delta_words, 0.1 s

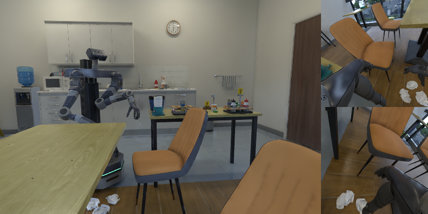R -411 568 1457, -5 99 12, 93 9 -37, 96, tips 15 -12 123, 21 105 124, 4 106 125, -13 107 121, -28 101 104. L -270 297 1643, -26 93 -24, -77 -5 64, 94, tips 15 8 124, 21 -101 126, 4 -102 126, -13 -102 122, -28 -101 104. Base. Camera 1022, 0 13 99, 100 1 0

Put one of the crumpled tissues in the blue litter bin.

R down 23 tipaway 0t500500500i500500500m500500500r500500500l499503498 L down 23 open 1t500500500i500499500m500500500r500500500l500501500 B500500500
